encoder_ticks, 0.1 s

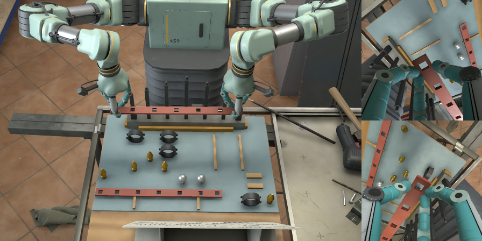R joints 119 42 -97 103 -104 115 22, 459 -195 255, 0 6 -100, -100 -2 0, 16, tips 0 -28 147, 10 8 143, -2 7 145. L joints 126 35 -106 105 -92 103 34, 450 151 257, 1 -5 -100, 100 3 1, 16, tips 0 28 147, 9 -8 143, -3 -7 145. Torso joints 386. Base. Camera 1276 20 1186, -64 -2 -77, -4 100 0
3399,2522,946,3225,870,3361,2304,16,0,-28,147,10,8,143,-2,7,145,3481,2451,839,3241,997,3223,2436,16,0,28,147,9,-8,143,-3,-7,145,386,0,0,2048

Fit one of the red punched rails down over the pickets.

3445,2535,994,3307,916,3401,2369,1,0,-10,140,1,1,138,11,-7,134,3541,2502,871,3322,1036,3268,2460,1,0,11,140,0,0,136,10,6,133,386,0,0,2048
